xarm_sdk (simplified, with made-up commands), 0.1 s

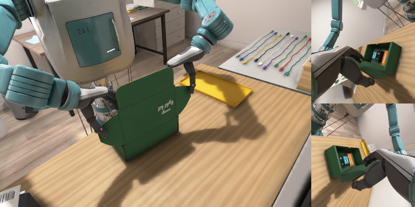R 563 -141 178, 24 28 -93, -51 85 12, 70, tips 15 4 125, 21 89 125, 4 90 125. L 561 88 178, 25 -27 -93, 49 86 -12, 70, tips 15 -4 124, 21 -89 125, 4 -90 125. Base. Camera 989 -257 537, -69 41 -60, 56 82 -8
right.set_servo_cartesian([562.8, -141.3, 178.2, 172.7, 20.3, -151.7])
right.set_gripper_position(623)
right.move_thumb(15.1, 4.1, 124.5)
right.move_index(20.9, 89.1, 125.2)
right.move_middle(4.2, 89.8, 125.2)
left.set_servo_cartesian([561.0, 87.8, 178.1, -172.6, 20.2, 152.9])
left.set_gripper_position(621)
left.move_thumb(14.9, -4.2, 124.5)
left.move_index(20.7, -89.1, 125.4)
left.move_middle(3.7, -89.6, 125.4)
base.move(0.0, 0.0, 0.0)

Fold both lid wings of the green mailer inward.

right.set_servo_cartesian([560.8, -141.5, 178.2, 172.6, 19.6, -156.7])
right.set_gripper_position(588)
right.move_thumb(15.1, 7.1, 124.5)
right.move_index(20.9, 86.0, 125.2)
right.move_middle(4.2, 88.2, 125.1)
left.set_servo_cartesian([558.4, 87.4, 178.1, -172.1, 19.7, 158.1])
left.set_gripper_position(586)
left.move_thumb(14.8, -7.2, 124.4)
left.move_index(20.7, -86.1, 125.4)
left.move_middle(3.7, -88.1, 125.4)
